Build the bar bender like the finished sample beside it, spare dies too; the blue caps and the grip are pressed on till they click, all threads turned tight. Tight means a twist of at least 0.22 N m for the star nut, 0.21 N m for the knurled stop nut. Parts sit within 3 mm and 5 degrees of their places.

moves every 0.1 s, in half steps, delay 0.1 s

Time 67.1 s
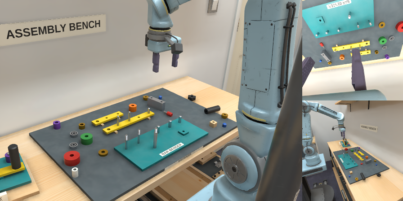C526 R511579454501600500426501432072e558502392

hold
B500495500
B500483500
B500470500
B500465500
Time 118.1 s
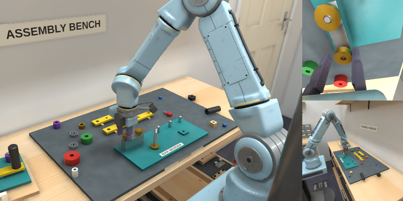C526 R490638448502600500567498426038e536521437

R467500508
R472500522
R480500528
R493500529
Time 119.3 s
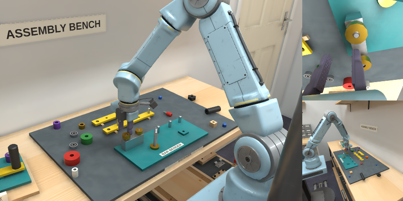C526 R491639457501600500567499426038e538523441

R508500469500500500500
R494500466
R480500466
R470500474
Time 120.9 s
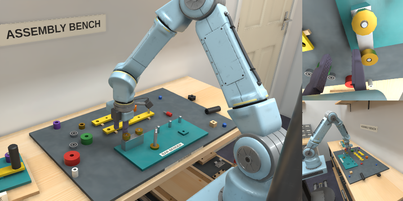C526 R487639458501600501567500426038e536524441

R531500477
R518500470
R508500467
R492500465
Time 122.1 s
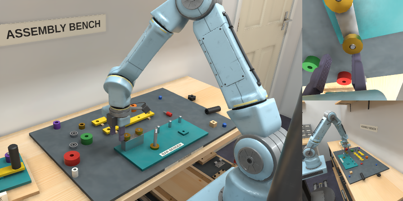C526 R484639449502600500567499426038e533524438

R504500532
R517500531
R527500525
R530500514
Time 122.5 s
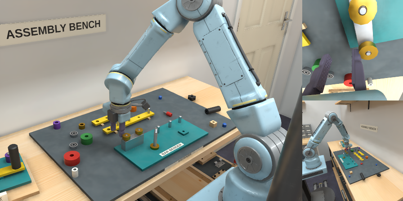C526 R484639456501600500567499426038e534525441

R534500505
R533500492
R530500479
R518500470
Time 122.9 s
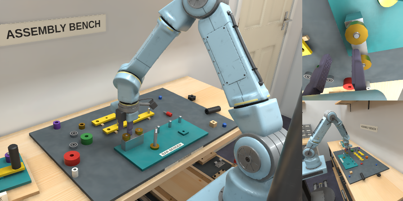C526 R491639457501600501567500426038e538523441

R509500465
R492500465
R481500468500500500477
R480500480
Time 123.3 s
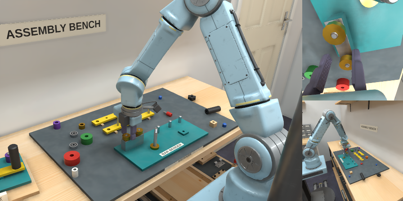C526 R493639451502600501567499426038e538521438

hold
R500500500
hold
hold
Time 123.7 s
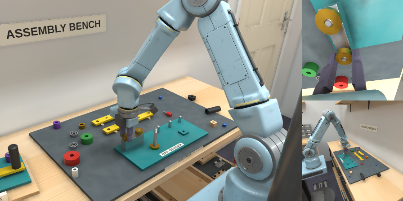C526 R491639449502600501567499426026e536522437

R500500500500506500500
R497500497500546500500
R491500494498588500500
R487500493498608500500
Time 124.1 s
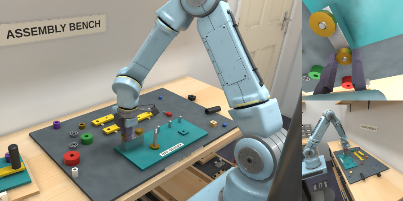C526 R490639449502600500549499413025e535521436

R486500497500614500500
R486500498500618500500
R487500503500616500500
R487500503498614500500
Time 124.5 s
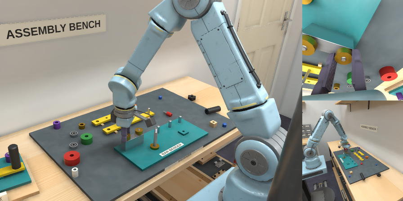C526 R487639448501600499468500405027e530521430

R489500503498606501500
R494500500498566500500
R496500499500528500500
hold
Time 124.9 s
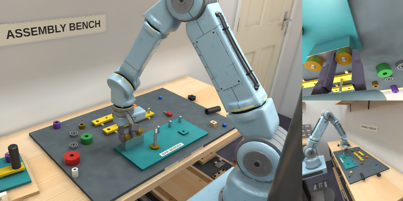C526 R486639450501600499420500440027e526521425

hold
R494500500498538500500
R493500504498570501500
R493500502500552502500
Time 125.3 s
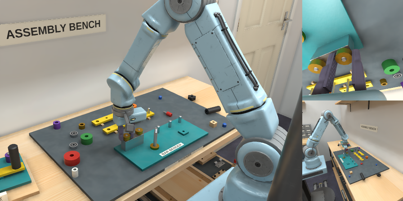C526 R486639451500600499409500458026e525521424

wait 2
R495500495498504501500
hold
R493500494498504501510
R493500494498504501508
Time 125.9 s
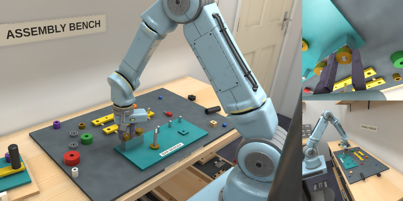C526 R486639451500600499404500471025e524522423

R495500495
R500500498500500500500
hold
hold
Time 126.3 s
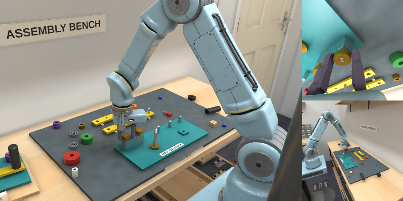C526 R485639450500600498404499472033e524522423

R498496501
R498480500
R494464500500500500519
R466462510500502500500
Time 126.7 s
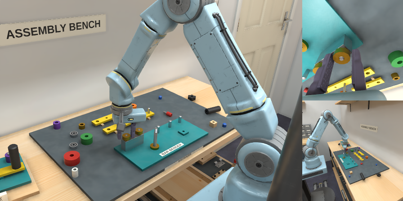C526 R485638450500600498404499472033e525521422

R434474522
R414500528500504500500
R408518530502506500500
R405528532502506500500
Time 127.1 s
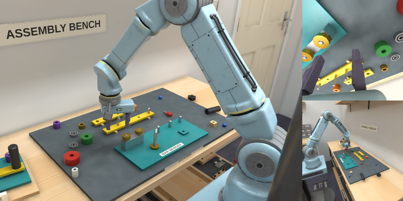C526 R473632454500600499404499474052e521523422

R408530530500506500500
R419528527
R434524522502504500500
R457514514
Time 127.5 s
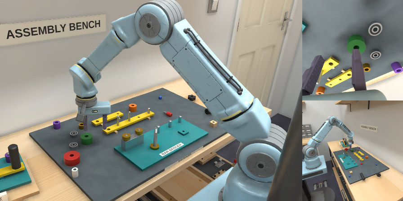C526 R453639461500600499403500478052e507537426

R474508506
hold
hold
hold
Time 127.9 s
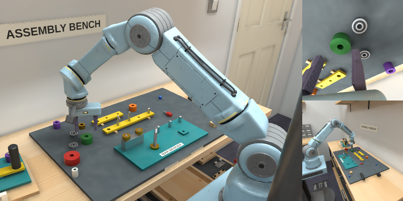C526 R447641463500600500402500479052e503542427

R501518502
R503534505
R503546505
R500542502
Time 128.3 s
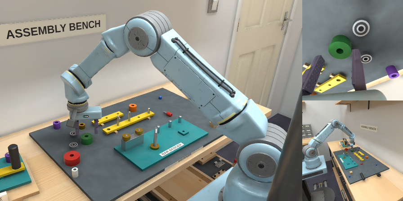C526 R447646463500600500402500479052e502544428

R500532500
R500518500500500500478
R502506500
R504504501
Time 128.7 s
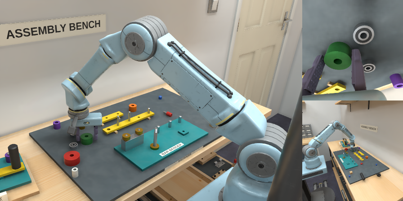C526 R447651463500600500402500479045e500547429

hold
hold
R500500500
hold
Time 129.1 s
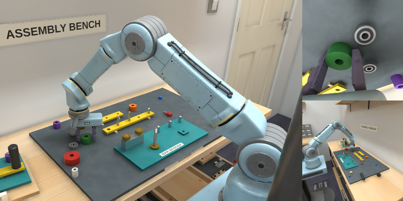C526 R448652464500600500402500479041e500547429

R502498500
R512484501
R524470504500498500500
R541468508500488500500
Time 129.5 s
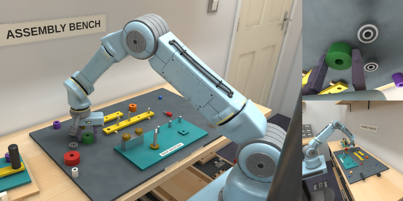C526 R450650464500600500402500479041e501546429

R557474512500478500500
R565480512500466500500
R569484513500456500500
R578486516500452500500
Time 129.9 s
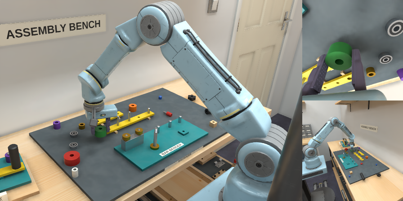C526 R462645466499600500409499459041e509538431

R594484518500450498500
R601484518500452498500
R598484519500452498500
R602484520500450500500
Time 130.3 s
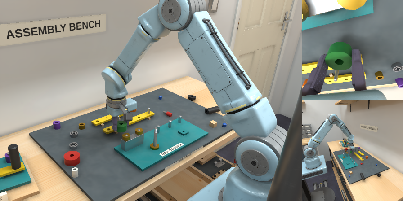C526 R482642470500600499429500429041e523530437

R598484519500452500500
R591486517500456500500
R579486514500462498500
R559490511502472499500
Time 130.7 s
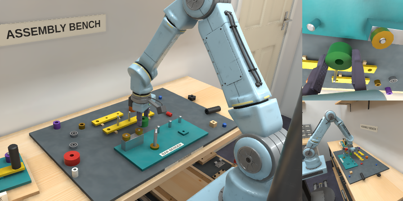C526 R502639473500600499458499409041e538523441

R533494506502484500500
R516498504500492500500
R510496502500496500500
R504498501500498500500
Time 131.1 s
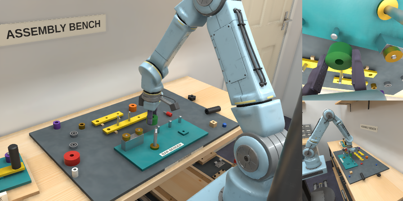C526 R509638475500600500469500405041e545521441

hold
hold
hold
R516498500
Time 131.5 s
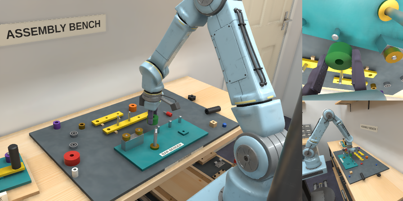C526 R509638475500600500469500405041e545520441

R533502500
R531508500
R517516498
R506520500
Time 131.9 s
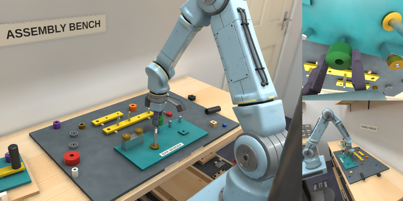C526 R515639475500600500469500405041e547520442

R502522500
R500528500
R500538500
R500530502
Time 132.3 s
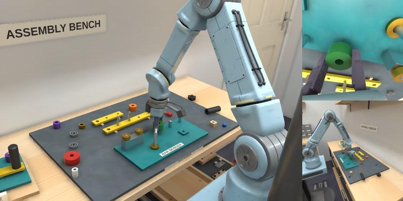C526 R515645474500600499469499405041e545522445

R500518502
hold
R500502500
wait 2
R500502502500500500510
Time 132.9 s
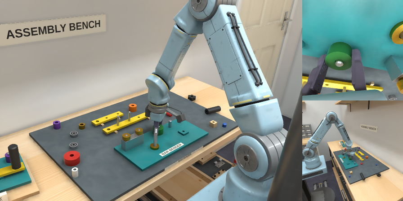C526 R515648474500600500469500405041e543525447

R500502502500500500507
hold
hold
R500500500
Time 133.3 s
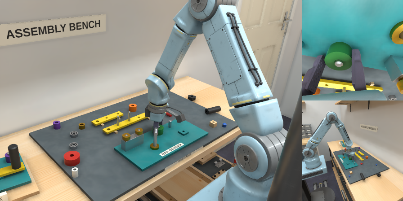C526 R515648474500600499469499405049e543525447

hold
R500490498
R500468498
R492456515500496500496
R481460543500492500500
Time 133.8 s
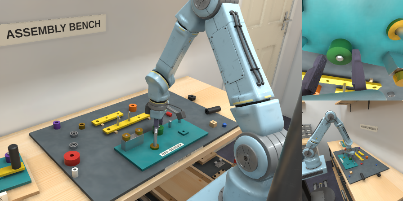C526 R515644474500600500469500405048e544523445

R471474567500480500500
R467490574500460500500e511530546
R462500583500448500500
R459504595500448500500
